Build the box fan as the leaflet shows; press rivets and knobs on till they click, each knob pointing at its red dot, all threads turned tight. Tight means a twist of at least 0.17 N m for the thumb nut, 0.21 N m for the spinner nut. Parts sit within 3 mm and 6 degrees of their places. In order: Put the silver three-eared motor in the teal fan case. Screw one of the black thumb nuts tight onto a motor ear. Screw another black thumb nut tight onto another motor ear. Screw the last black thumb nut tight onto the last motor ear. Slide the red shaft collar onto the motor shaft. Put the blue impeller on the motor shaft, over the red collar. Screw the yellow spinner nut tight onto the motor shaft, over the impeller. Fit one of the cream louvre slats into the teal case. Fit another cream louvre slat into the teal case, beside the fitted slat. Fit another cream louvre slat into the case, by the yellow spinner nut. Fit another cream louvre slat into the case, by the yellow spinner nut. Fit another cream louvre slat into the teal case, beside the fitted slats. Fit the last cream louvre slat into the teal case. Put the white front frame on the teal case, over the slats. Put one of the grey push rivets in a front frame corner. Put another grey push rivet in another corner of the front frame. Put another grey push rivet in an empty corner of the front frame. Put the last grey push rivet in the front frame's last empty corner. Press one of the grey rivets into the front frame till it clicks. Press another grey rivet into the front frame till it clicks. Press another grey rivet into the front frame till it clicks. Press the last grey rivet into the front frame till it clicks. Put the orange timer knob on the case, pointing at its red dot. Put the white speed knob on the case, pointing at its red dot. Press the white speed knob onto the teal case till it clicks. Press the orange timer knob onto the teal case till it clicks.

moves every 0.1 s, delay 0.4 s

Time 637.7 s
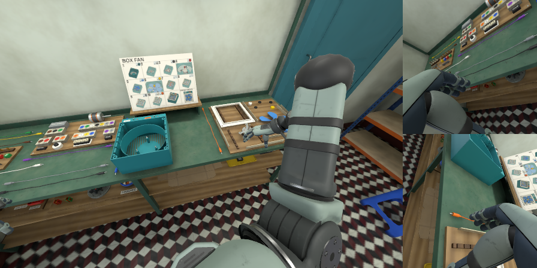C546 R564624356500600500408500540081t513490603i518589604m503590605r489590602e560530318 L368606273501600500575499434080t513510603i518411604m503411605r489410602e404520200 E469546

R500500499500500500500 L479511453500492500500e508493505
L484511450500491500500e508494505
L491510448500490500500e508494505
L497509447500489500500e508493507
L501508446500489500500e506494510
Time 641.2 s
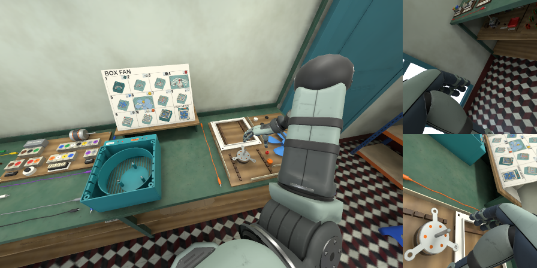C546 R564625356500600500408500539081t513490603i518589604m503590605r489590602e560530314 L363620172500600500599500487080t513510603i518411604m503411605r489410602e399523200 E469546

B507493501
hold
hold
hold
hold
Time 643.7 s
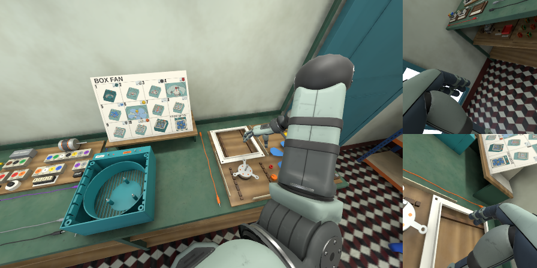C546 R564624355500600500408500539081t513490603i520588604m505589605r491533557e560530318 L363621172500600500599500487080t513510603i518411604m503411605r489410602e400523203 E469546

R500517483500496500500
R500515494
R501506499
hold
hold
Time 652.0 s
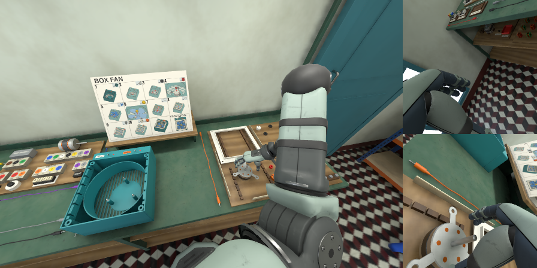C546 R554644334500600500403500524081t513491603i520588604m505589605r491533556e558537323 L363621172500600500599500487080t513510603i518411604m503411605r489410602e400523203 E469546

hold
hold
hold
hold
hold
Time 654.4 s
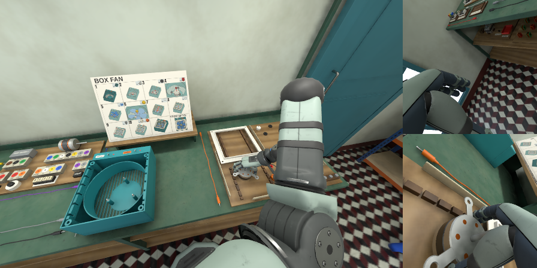C546 R554653334500600500403500524080t513494604i520585605m505588605r491533556e562545327 L363621172500600500599500487080t513510603i518411604m503411605r489410602e400523203 E469546

Ri500501500m500495500
Rm500499500
Rt501524500i499488501m500491500r500501499
Rt502544493i499477500m500481498r500500497
Rt505557482i498470497m500473495
R500498499i498470497r500500498
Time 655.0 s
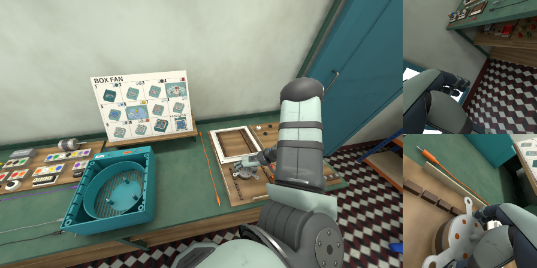C546 R553653334500600500403500523069t513498604i520580605m505580605r491533556e562545327 L363621172500600500599500487080t513510603i518411604m503411605r489410602e400523203 E469546

R500491499r500500498
R499482499i498469497m500473495r500500498
R492472499500500500500m499473494r500500498
R483465497
R467470497500498500500r500500498
R453478496500497500500
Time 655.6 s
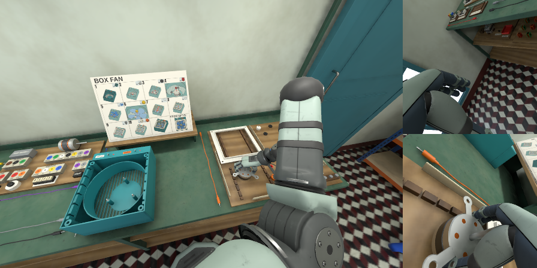C546 R554652334500600500403500523063t513503605i521579605m505579605r491534553e561544326 L363621172500600500599500487080t513510603i518411604m503411605r489410602e400523203 E469546

R446483496500496500500
R446483496500496500500r500501498
R447483496500497501500e457487485
R447482494500497501500e457489481
R447482493500496500500e460489477
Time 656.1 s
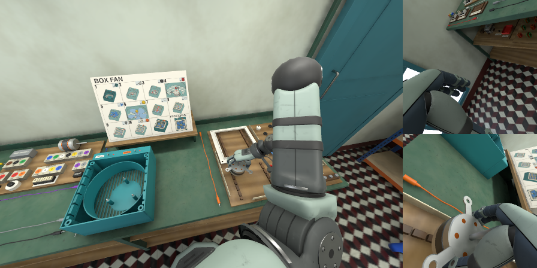C546 R540639334500600499402500521063t513503605i521579605m504579605r491534550e547532321 L363621172500600500599500487080t513510603i518411604m503411605r489410602e400523203 E469546

R448482493501496500500i497469496r500501499e463489473
R448482493501497501500
R448482492500497501500
R448482491500496500500
R449483490500496500500e484493475
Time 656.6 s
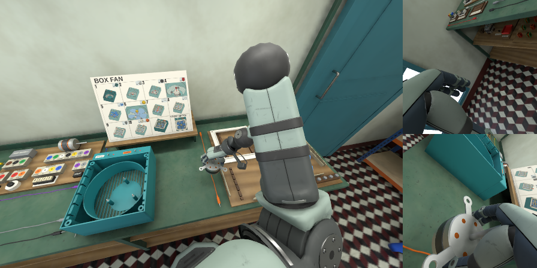C546 R511632331500600499401501514063t513503605i521579605m504579605r491535548e524524311 L363621172500600500599500487080t513510603i518411604m503411605r489410602e401523203 E469546

R449484490500497501500e499491483
R449485491500497501500e505492491
R449487491500496501500e504496497
R448489490501496501500e501501502
R447491490501497501500e496506505
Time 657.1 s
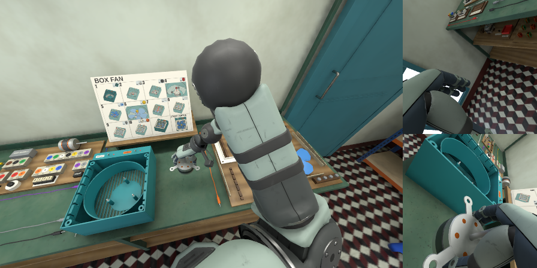C546 R482624327501600500400501507063t513503605i520579605m504579605r491536547e509520296 L364621172500600500599500487080t513510603i518411604m503411605r489410602e401523203 E469546

R446492489500497501500e488511505
R447494489500496500500e484515506
R448496489500496500500e483519509
R448496490500496501500e482522511
R448498490501496501500e480526512
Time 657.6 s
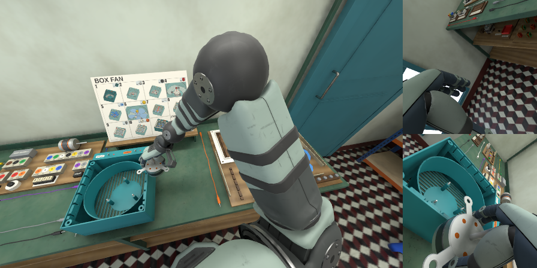C546 R452619322500600500400500500063t513503605i520579605m504579605r491536547e509519294 L364621172500600500599500487080t513510603i518411604m503411605r489410602e401523203 E469546

R454507492501497501500e478530512
R463518493500498502500e477536514
R478530495t504553482i497468497m501472495r500501500e482536515
R492537498501499501500e488533514
R500535500
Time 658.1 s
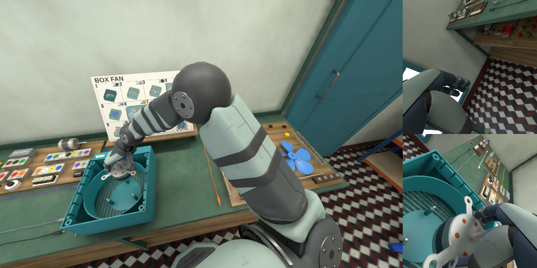C546 R423619317501600500400501493063t513503605i520579605m504579605r491536547e500529298 L364621172500600500599500487080t513510603i518411604m503411605r489410602e401523203 E469546

R502527500
R502513499500500501500e497515507
R502502499
hold
hold
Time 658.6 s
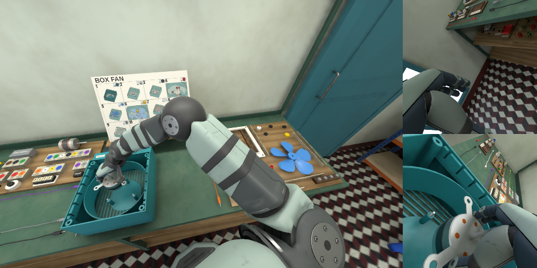C546 R412637315501600500400501490063t513504605i520579605m504579605r491536547e492546305 L364621172500600500599500487080t513510603i518411604m503411605r489410602e402523203 E469546

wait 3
R502495499
hold
hold
R502496500
hold
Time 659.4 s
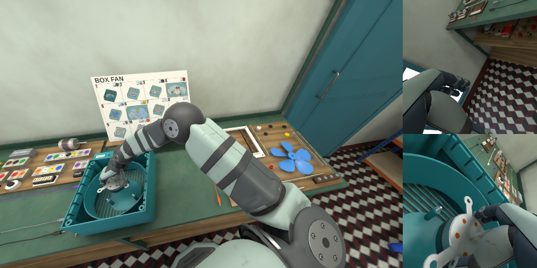C546 R412641315500600500400500490063t513504605i520579605m505579606r491536547e492550307 L364621172500600500599500487080t513510603i518411604m503411605r489410602e402523203 E469546

R504497497
R508498492501500501500
R510497489502500501500
R511497489
R508497492501500501500
hold
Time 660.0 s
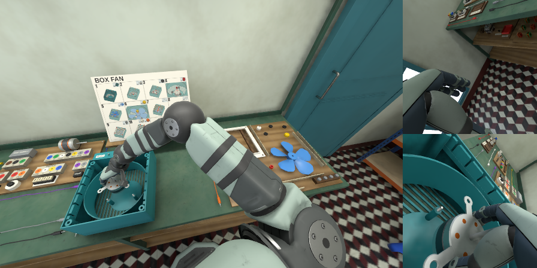C546 R413641314500600500400500490063t513504605i520579605m505579606r491536547e492549306 L364621172500600500599500487080t513510603i518411604m503411605r489410602e402523203 E469546

R502496500
hold
hold
R501505499500501500500e498510505
R501514499e497517508
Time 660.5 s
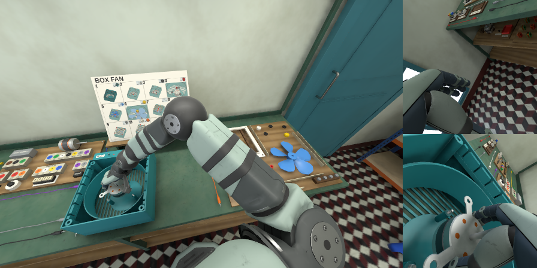C546 R416641311499600502400499490063t513504605i520579605m505579606r491536547e493546306 L364621172500600500599500487080t513510603i518411604m503411605r489410602e401523203 E469546

R502517499e495518506
R501514500501500500500e495515503
R501512498e494513501
R501509498
R502508499
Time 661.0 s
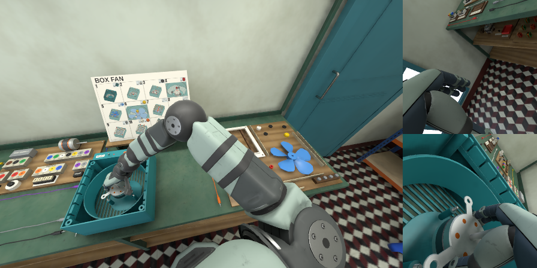C546 R416646311499600502400500491063t513504605i520579605m505579606r491536547e493549308 L364621172500600500599500487080t513510603i518411604m503411605r489410602e402523203 E469546

R502508500
hold
R501498500
R502498499
hold
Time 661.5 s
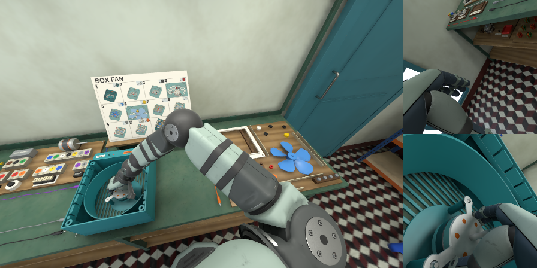C546 R416654311500600503400500491063t513503605i520579605m505579606r491536547e491555309 L364621172500600500599500487080t513510603i518411604m503411605r489410602e401523203 E469546

R502500499t503542491i497475499m501479497
Rt501515500i499492501m501493500
Rt500499500i500501500m500500501
Rm500501500
R502500500i500501500
Rt500501500m500501500
R502498500t500498499i500503500m500502500
R501491500t500497499i500506500m500507500r500499502
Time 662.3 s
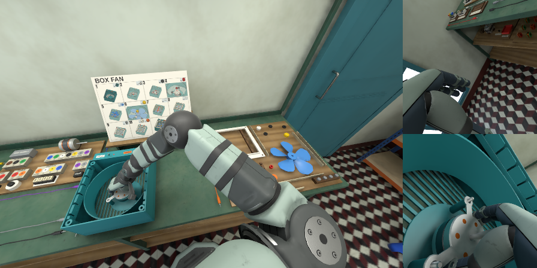C545 R415655311500600503400500491067t512501605i520581605m505581606r491536547e490557309 L364621172500600500599500487080t513510603i518411604m503411605r489410602e401523203 E469546

R501481500t500494499i500508499m500509500r500498505
R501471499t500492500i500505499m501506500r500498505
R502464499t500494500m501502499r500498505
R502459500t500498500r500499504
R503456500500501500500i500499500
R511457504500503500500t500502500r500500502
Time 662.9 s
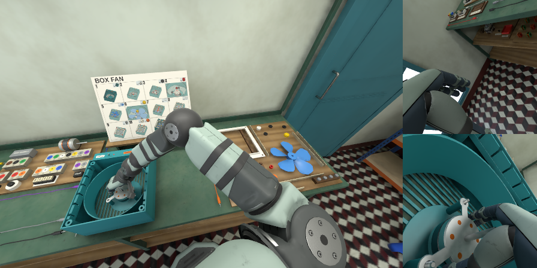C546 R416651311500600503400500491077t513498604i520588605m505587606r491535549e491554308 L364621172500600500599500487080t513510603i518411604m503411605r489410602e401523203 E469546

R518461508500505500500
R514476506i500499500
Rt500500501i500499501m500499501
R501500500i500498501m500498500
Ri500498501m500497500
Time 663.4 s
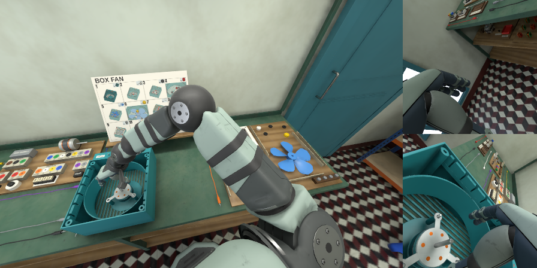C545 R417630312499600503400500493081t512493604i520589604m506589605r491534555e498538306 L364621172500600500599500487080t513510603i518411604m503411605r489410602e401523203 E469546

R501499500500501500500i500497501m500497500
R502499499m500498500
R508498502500502500500t500503500i500497500m500497500
R518497508500505500500t500507500i500494500m500494500
R530496515500509500500t500510500i500491500m500491500
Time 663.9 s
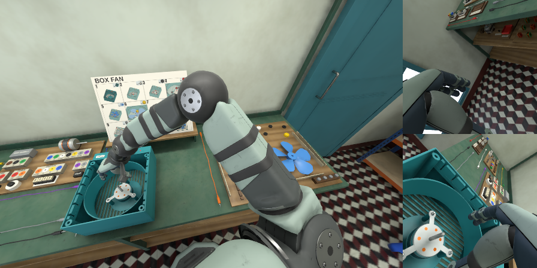C546 R420624313500600503400500496081t512494604i520587605m505587605r491534555e502533305 L364621172500600500599500487080t513510603i518411604m503411605r489410602e401523203 E469546

R541497520500512500500t500510500i500490500m500490500
R547498522499513500500t500510500i500490500m500489500
R550500523499514500500t500511500i500490500m500489500e534490511
R550501524500515500500t500511500i500490500m500488500
R549502524500515500500t500503500i500499500m500498500
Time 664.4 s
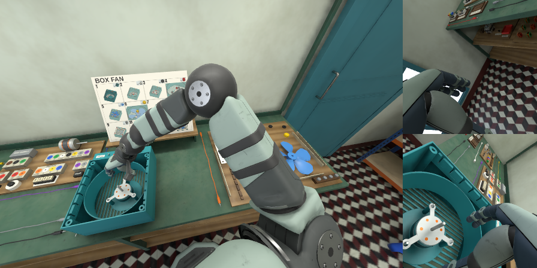C545 R427623317500600503400500504067t513500605i520579606m505581605r491534555e507530306 L364621172500600500599500487080t513510603i518411604m503411605r489410602e401523203 E469546

R548502524500515500500t501520496i499490499m500490498r500500498
R549503523500514500500t500499500i500497500m500498500r500500501
R549505523500514500500t500501500i500496500m500496500r500500501
R549506523500515500500r500500501
R549506523500515500500
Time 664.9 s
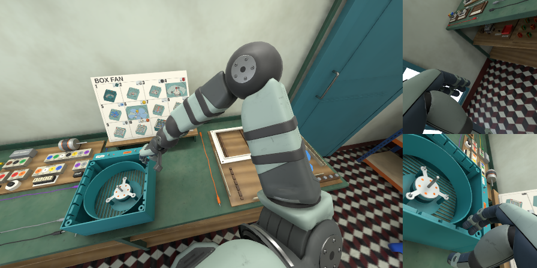C546 R453623330500600502405500531038t513514605i520566606m505565605r491534555e524524311 L364621172500600500599500487080t513510603i518411604m503411605r489410602e401523203 E469546

R549505524500514500500
R549506524500514499500
R549506523500515499500
R549506524500515500500e532507501
R549506524500514500500e533509501
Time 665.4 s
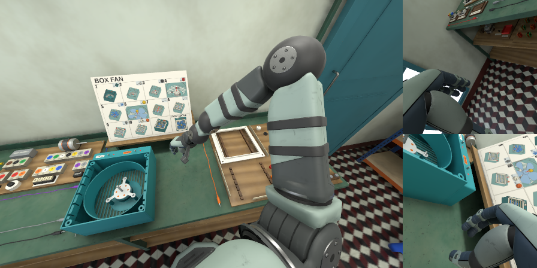C546 R479626342500600501417499556032t513517605i520562606m505562605r491534556e542523314 L363621172500600500599500487080t513510603i518411604m503411605r489410602e401523203 E469546

R548506525500514500500
R548506525500514500500
R547505525500514500500
R547505526500515500500
R547506526501515500500
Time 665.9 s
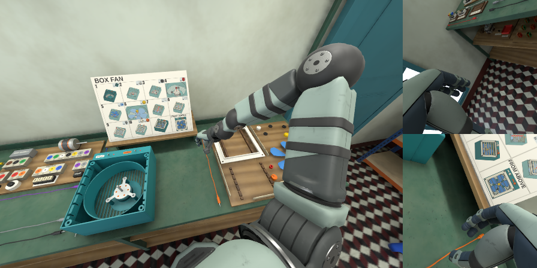C546 R505630355501600501435500576032t513517605i520562606m505562605r491534556e559526314 L363621172500600500599500487080t513510603i518411604m503411605r489410602e401523203 E469546

R547506526501514500500
R547505527500514500500
R547505527500514500500
R546506526500514500500e512514503
R546506526500514500500e512515504
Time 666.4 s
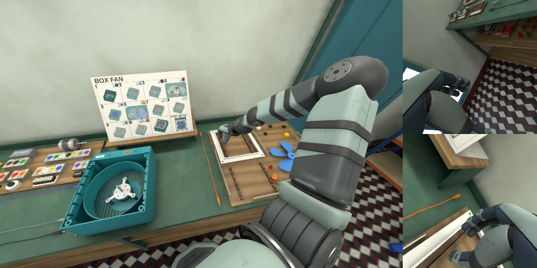C546 R531633370501600500459500591032t513517605i520562606m505562605r491534556e571531313 L363621172500600500599500487080t513510603i518411604m503411605r489410602e400523203 E469546

R546506526500515500500
R546505526501514500500
R546505526501514500500
R546505526500514500500
R546506526500514500500
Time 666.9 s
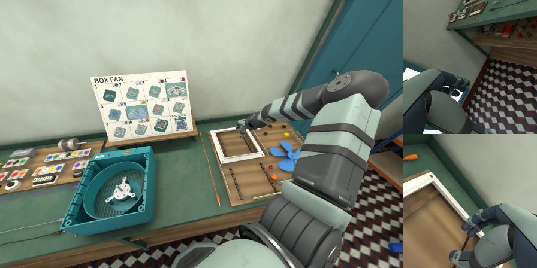C546 R556637385501600500484500599032t513517605i520562606m505562605r491534556e578537315 L363621172500600500599500487080t513510603i518411604m503411605r489410602e400523203 E469546

R545506526501514500500
R544505525501514500500
R543505524501514500500
R533509518501511500500
R518516510500506500500
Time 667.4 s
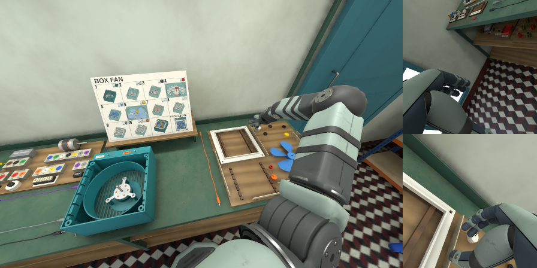C546 R581641399500600499511501599032t513517605i520562606m505562605r491534556e580548320 L363621172500600500599500487080t513510603i518411604m503411605r489410602e400523203 E469546

R507515504
R502507500
hold
hold
hold
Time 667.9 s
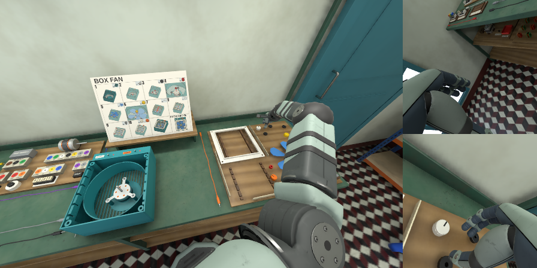C546 R600646410500600499532501595032t513517605i520562606m505562605r491534556e577563326 L363621172500600500599500487080t513510603i518411604m503411605r489410602e400523203 E469546

hold
hold
R498500499
hold
R499499499
hold
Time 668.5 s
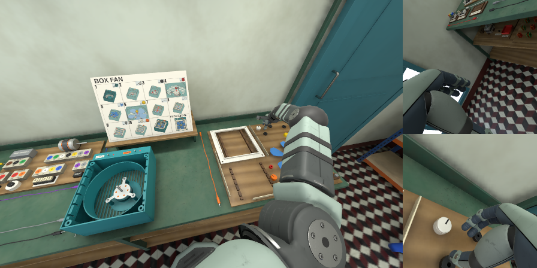C546 R601648411500600500532500595032t513517605i520562606m505562605r491534556e577565327 L363621172500600500599500487080t513510603i518411604m503411605r489410602e400523203 E469546

hold
R504489491
R508482483
R508494482
R506511486
R503512493
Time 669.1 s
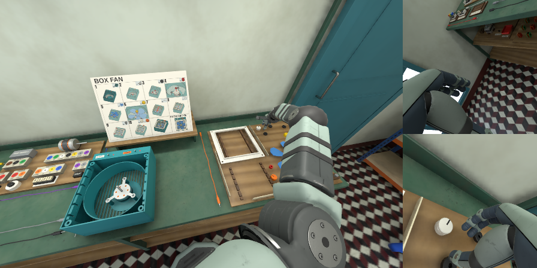C546 R600648410500600500532500595032t513517605i520562606m505562605r491534556e577565327 L363621172500600500599500487080t513510603i518411604m503411605r489410602e400523203 E469546

hold
R500500500
hold
hold
hold
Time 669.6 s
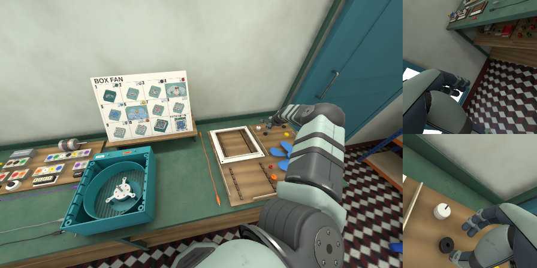C546 R603648404500600500532500595032t513517605i520562606m505562605r491534556e582560323 L363621172500600500599500487080t513510603i518411604m503411605r489410602e400523203 E469546

hold
R500507499501500500500
R500514498
R500515498
R500514499
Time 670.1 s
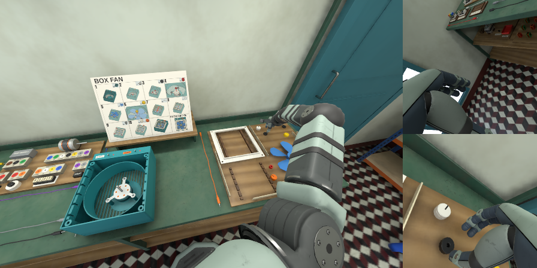C546 R603648404500600500532500595032t513517605i520562606m505562605r491534556e582561323 L363621172500600500599500487080t513510603i518411604m503411605r489410602e400523203 E469546

R500513499
R500512499
R499507499
hold
hold
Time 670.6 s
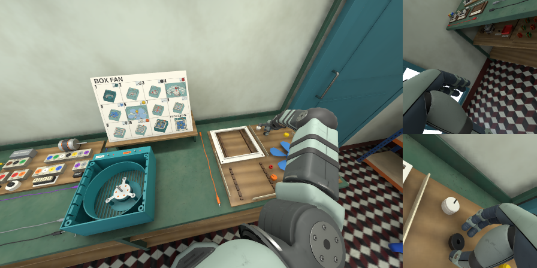C546 R603656404500600500532500595032t513517605i520562606m505562605r491534556e581565324 L363621172500600500599500487080t513510603i518411604m503411605r489410602e400523203 E469546

hold
Rt500504500i500495500m500497500
Rt500508500i500492500m500493500
Rt500511500i500494500m500490500
Rt500506500i500494500m500495500
Rt500501500m500499500
Rt501506498i500496499m500498499r500500499
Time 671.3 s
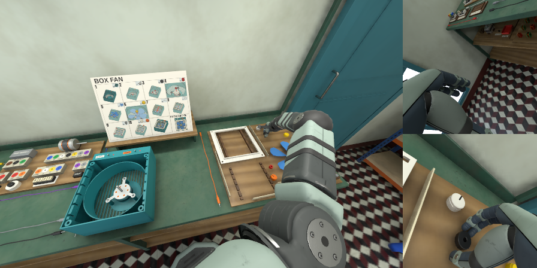C546 R603658404500600500532500595031t512517605i520561606m505561605r491534556e581568325 L363621172500600500599500487080t513510603i518411604m503411605r489410602e400523203 E469546

Rt501512496i499495498m500495498r500500498
R501498499t502514496i499495498r500500497
R501491499t501510497
R500482499r500500498
R496475496500498500500r500500498
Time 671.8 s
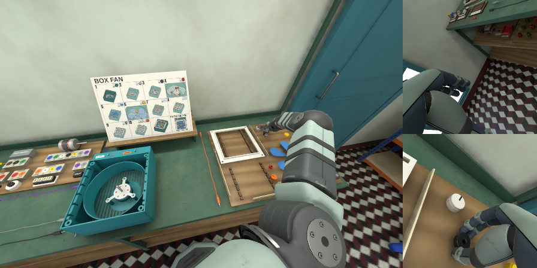C546 R603658404500600500532500595020t512522605i520554606m505555606r491534555e581568325 L363621172500600500599500487080t513510603i518411604m503411605r489410602e400523203 E469546

R489471493500495500500r500500498
R477476485500489500500e510472485
R464483478500483500500r500500498e510472483
R458486475500480500500e506473485
R455485475500479500500e501474487
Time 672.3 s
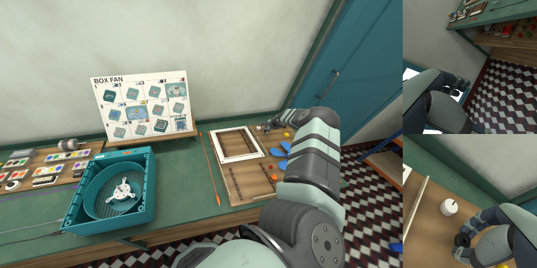C546 R602652404500600500531500595018t512524604i520554605m506555605r491534552e582562323 L363621172500600500599500487080t513510603i518411604m503411605r489410602e400523203 E469546

R454486474500479500500r500501498
R455487473500479500500
R455487473499478500500t501511497i499494498m499494497e486475495
R455486474499478500500t501512497r500501499e476473499
R454487474500479500500i499493498e475476499
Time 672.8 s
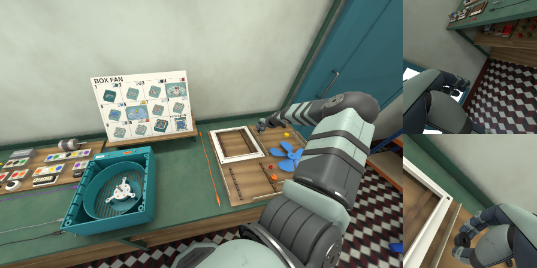C546 R583642393500600501500499600018t512524604i520554605m506555605r491534549e586547315 L363621172500600500599500487080t513510603i518411604m503411605r489410602e400523203 E469546

R454487474500479500500t501513496r500501499
R455486474500479500500
R455486473500479500500
R456487473499478500500
R455487474499478500500
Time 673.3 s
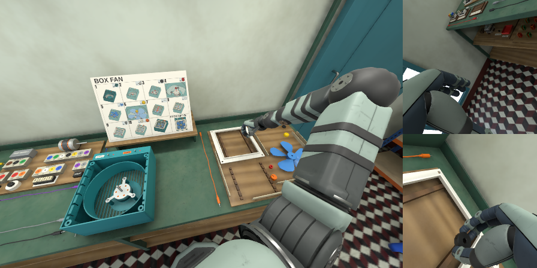C546 R558635379500600501461500592018t512524604i520554605m505554605r491535547e577533312 L363621172500600500599500487080t513510603i518411604m503411605r489410602e400523203 E469546

R455487475500479500500
R455487474500479501500
R458488475499480501500
R462488477499482500500e487494498
R471491482500486500500e489495499
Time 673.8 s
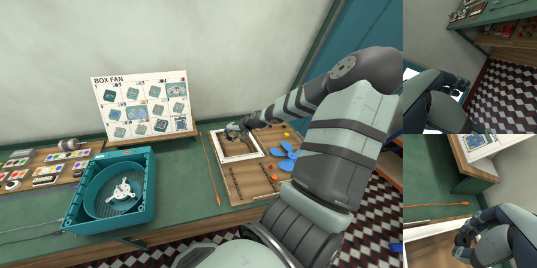C546 R533628365501600500427500569018t512524604i520554605m505555605r491536547e569525309 L363621172500600500599500487080t513510603i518411604m503411605r489410602e400523203 E469546

R480493488500490500500e491497500
R490497494500495500500e495499501
R498499498e499500501
R501500499500500501500e500501501
hold
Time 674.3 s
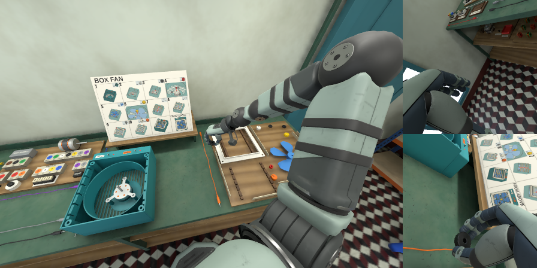C546 R512621353500600500408500540017t512524604i520554605m505555605r491536547e561520307 L363621172500600500599500487080t513510603i518411604m503411605r489410602e401523203 E469546

hold
hold
hold
R502499500
R503500500
